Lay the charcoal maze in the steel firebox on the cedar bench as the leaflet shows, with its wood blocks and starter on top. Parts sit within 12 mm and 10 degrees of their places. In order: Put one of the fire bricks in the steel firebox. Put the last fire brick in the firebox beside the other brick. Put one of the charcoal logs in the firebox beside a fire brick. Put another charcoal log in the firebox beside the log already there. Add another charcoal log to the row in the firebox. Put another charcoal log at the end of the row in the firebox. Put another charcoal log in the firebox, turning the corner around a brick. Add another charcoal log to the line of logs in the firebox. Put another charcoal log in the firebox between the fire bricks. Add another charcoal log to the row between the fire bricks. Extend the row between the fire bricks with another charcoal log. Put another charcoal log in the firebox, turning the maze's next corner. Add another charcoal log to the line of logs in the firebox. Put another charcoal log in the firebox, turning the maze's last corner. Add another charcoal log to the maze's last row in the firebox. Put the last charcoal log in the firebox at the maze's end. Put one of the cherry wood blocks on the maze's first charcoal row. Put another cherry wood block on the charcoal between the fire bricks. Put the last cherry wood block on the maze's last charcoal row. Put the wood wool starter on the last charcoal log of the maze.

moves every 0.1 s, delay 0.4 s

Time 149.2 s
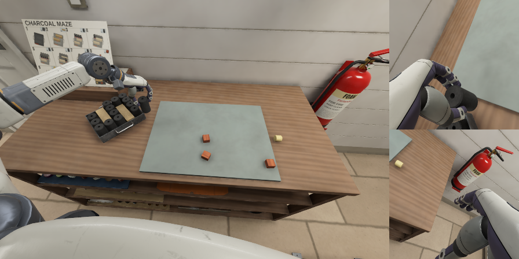C552 R642584283500600500520500598096t515488623i521606624m504606625r487607622l472604602e627585196 L440611379500600501427501432033t515480624i524432625m506431625r490457556l478458551e376562297 E512552

L443500503e494493491
L443499503
L442499502
L444500502
L445500502
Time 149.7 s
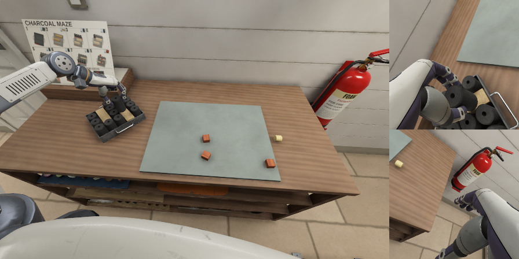C552 R642584283500600500520500598096t515488623i521606624m504606625r487607622l472604602e627585196 L411611380500600500426500432033t515480624i524432625m506431625r490457556l478458551e370559288 E512552

L448500503
L458500502
L471500501
L485500500
hold
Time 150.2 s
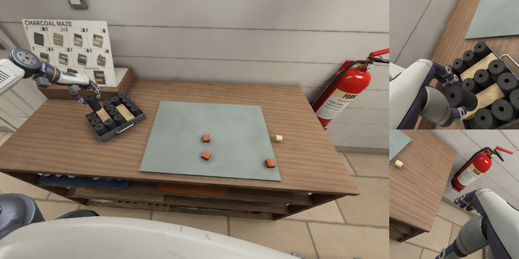C552 R642583283500600500520500598096t515488623i521606624m504606625r487607622l472604602e627585196 L382611381501600500427501432033t515480624i524432625m506431625r490457556l478458551e369558286 E512552

hold
Lt501479495i498511497m500511497
hold
L500502500
L501508500
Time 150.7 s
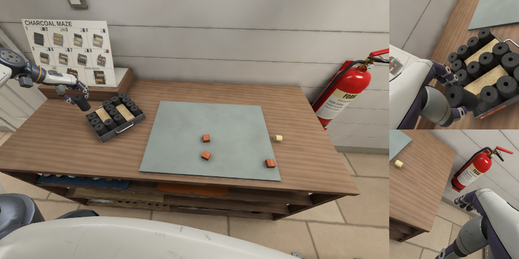C552 R642583283500600500520500598096t515488623i521606624m504606625r487607622l472604602e627585196 L372611381500600500426500432033t515480624i524432625m506431625r490457556l478458551e371559289 E512552

L501517500499500501500
L501525500
L500529501
L500531500e503506504
L500528500
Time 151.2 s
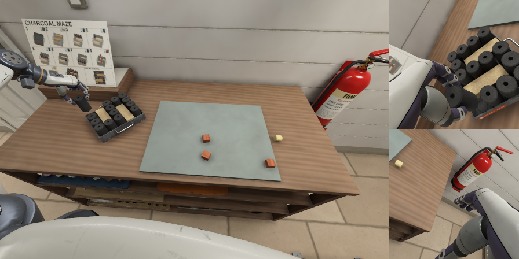C552 R642583283500600500520500598096t515488623i521606624m504606625r487607622l472604602e627585196 L372613381500600500427500432033t515480624i524432625m506431626r490457556l478458551e371560289 E512552

L500524499
L500519499
L500514500
L500508501
hold
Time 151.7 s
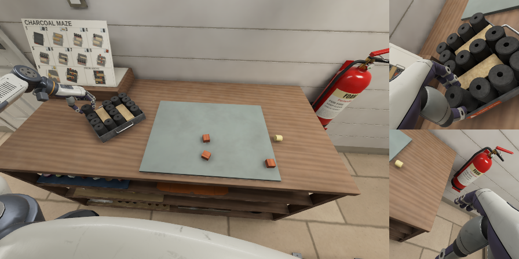C552 R642583283500600500520500598096t515488623i521606624m504606625r487607622l472604602e627585196 L372627381499600499427499432033t515480624i524432625m506431626r490457556l478458551e373563291 E512552

hold
hold
Lt501484497i499508498m500508497
L500500500t500495499i500503499m500503499
L500499500t500501500i500499500m500499500
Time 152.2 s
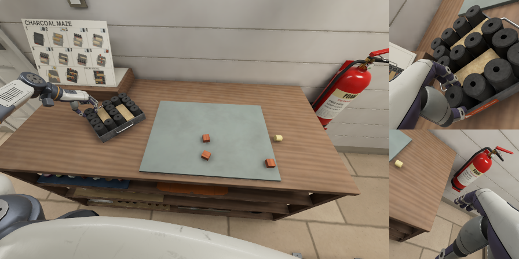C552 R642583283500600500520500598096t515488623i521606624m504606625r487607622l472604602e627585196 L372632381499600500427499432033t515480624i524432625m506431626r490457556l478458551e374566292 E512552

L499497500t500503500i500497500m500497500
L499489500t500504500i500495500m500495500
L503481499t500512500i500485500m500484500r500502504l501501504
L516475496500501500500t500508500i499488500m500488500r500501503l500501503
L531474493t500504500r500502507l501502506
L544481490500503500500t500499500r500501504l500500503
L553491488500505500500r500500504l500500503
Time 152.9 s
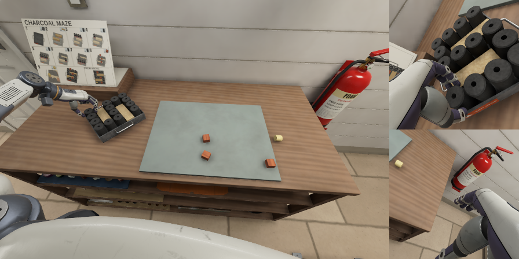C552 R642583283500600500520500598096t515488623i521606624m504606625r487607622l472604602e627585196 L372631381499600499427499432040t515483624i524429625m506428626r490457556l478458551e373565291 E512552

L556499488500507499500r500500502l500500502
L555500488500508499500r500500502
L555500488500508499500
L556500487500508500500r500500502l501500501
L556500487500508500500e503500506
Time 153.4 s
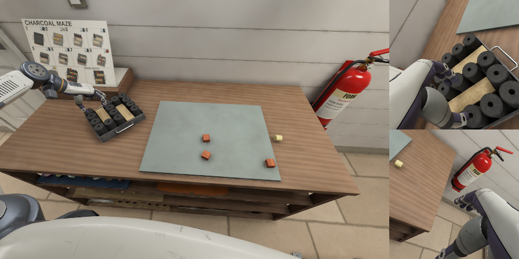C552 R642583283500600500520500598096t515488623i521606624m504606625r487607622l472604602e627585196 L388621378499600500424499435058t515490624i523417625m506416626r490459563l478460557e369560285 E512552

L555500488500507499500r500501501
L556500488500508499500
L556501488499508499500l500501500
L556500488500508500500
L555499488500507500500
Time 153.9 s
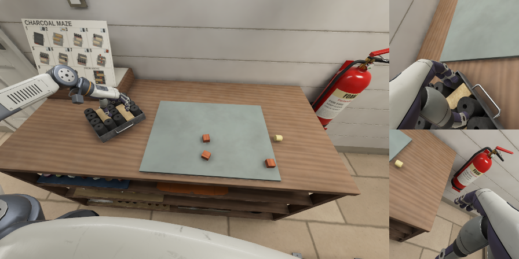C552 R642583283500600500520500598096t515488623i521606624m504606625r487607622l472604602e627585196 L416621372499600500416499446058t515490624i523417625m506416626r490459566l479460559e369560285 E512552

L556500487500508500500
L556500487500508499500e517506523
L556500487500508499500e520506525
L556499488500508500500
L556500488500508500500
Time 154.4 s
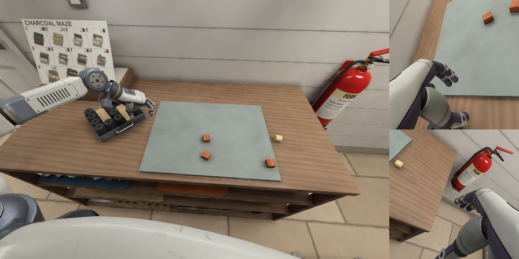C552 R642583283500600500520500598096t515488623i521606624m504606625r487607622l472604602e627585196 L445621366499600500409499458058t515490624i523417625m506416626r490460566l478461559e374564293 E512552

L555501488500507500500
L555500488500507499500
L556500487500508499500
L556503488500508500500
L554508488500507500500e538508523
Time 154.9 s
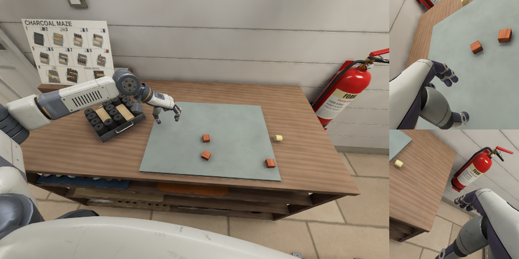C552 R642583283500600500520500598096t515488623i521606624m504606625r487607622l472604602e627585196 L473621360499600500404499471058t515490624i523417625m506416626r490460566l478461559e385568306 E512552

L547519489500505500500
L539528491500504499500
L523530494
L510525498
L502514499
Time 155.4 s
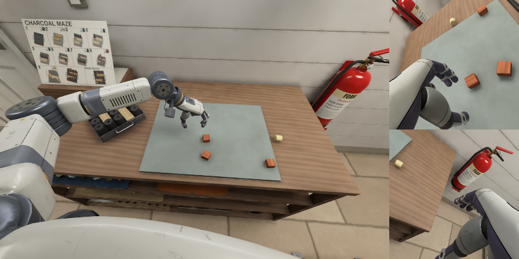C552 R642583283500600500520500598096t515488623i521606624m504606625r487607622l472604602e627585196 L501623354499600500401499483058t515490624i523417625m506416626r490460566l478461559e402574318 E512552

L500506500
L500500500501500500500
hold
hold
L500509501t500488500i500512500m500512500
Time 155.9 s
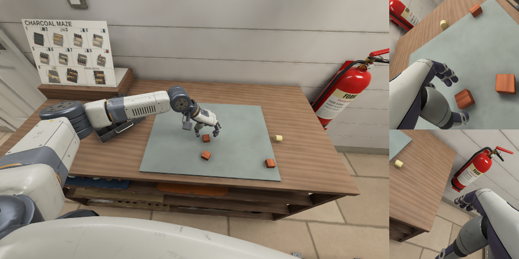C552 R642583283500600500520500598096t515488623i521606624m504606625r487607622l472604602e627585196 L512635351500600499401500487058t515490624i523417625m506416626r490460566l478461559e412580321 E512552

L501517501
L501519500t500489500i500512500m500513500
L501514501t500490500i500513500m500513500
L500508500t500490500i500505500m500506500
Lt500494500i500506500m500506499
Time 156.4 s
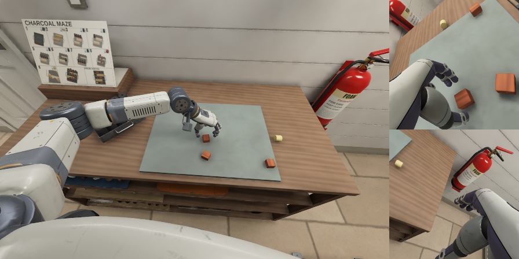C552 R642583283500600500520500598096t515488623i521606624m504606625r487607622l472604602e627585196 L512636351500600500401500487054t515488625i523419626m506419626r490460566l478461559e412581321 E512552

Lt500496498i500503499m500503498
L500501500t501490497i499507498m500507497r500499498l501499498
Lt502483495i499509497m500509496r500500497
L500499500t502482495l501499497
L500492500t502482495i499509498m500509497r500500497
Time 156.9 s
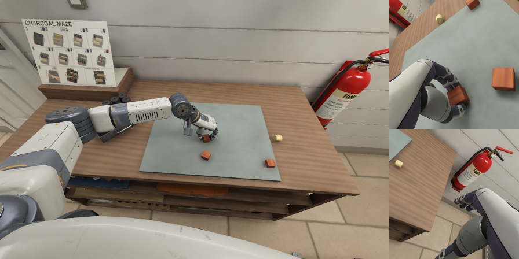C552 R642583283500600500520500598096t515488623i521606624m504606625r487607622l472604602e627585196 L512642352500600500401500487027t515475625i524433626m506433626r490460566l478461559e413583320 E512552

L499482501r500500497l500500498
L493469504500499500500l500500498
L485461508r500500497l500500498e486479502
L472462515500496500500e478477498
L460469521500494500500r500499497l500499498e472480492
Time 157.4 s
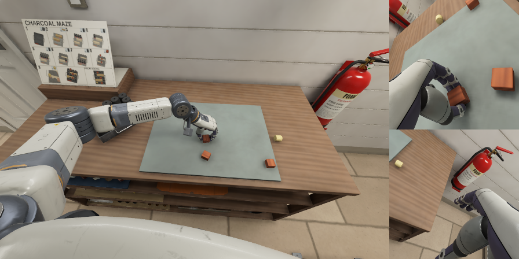C552 R642583283500600500520500598096t515488623i521606624m504606625r487607622l472604602e627585196 L512641351500600500401500487025t515475624i524435625m506435625r490460563l479460556e413583320 E512552

L452481525499492500500e468485486
L449490526499491500500
L448496528500490500500r500499498l500499498
L449499526500490500500
L448500527500489500500
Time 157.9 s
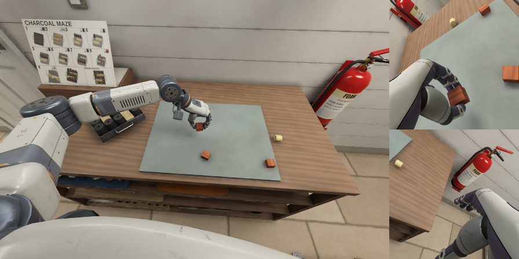C552 R642583283500600500520500598096t515488623i521606624m504606625r487607622l472604602e627585196 L502624357500600500402500482025t515475624i524435626m507435626r490460559l479460553e404574319 E512552

L448500527500489501500r500498499
L448500528500490501500
L448501527500490501500e486492489
L448501526500490500500
L448499527500490500500
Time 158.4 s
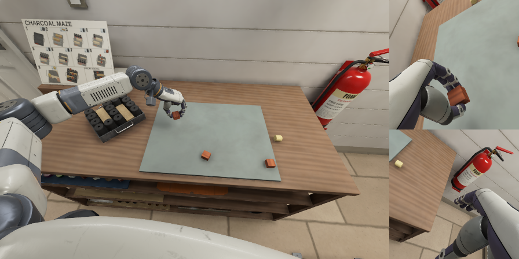C552 R642583283500600500520500598096t515488623i521606624m504606625r487607622l472604602e627585196 L476622370500600500406500465025t515475624i524435626m507435626r490458556l478458551e390570311 E512552

L448499527500490500500
L448500527501490500500
L449501526500490501500
L449500526500490501500
L450500526500491500500e504497505
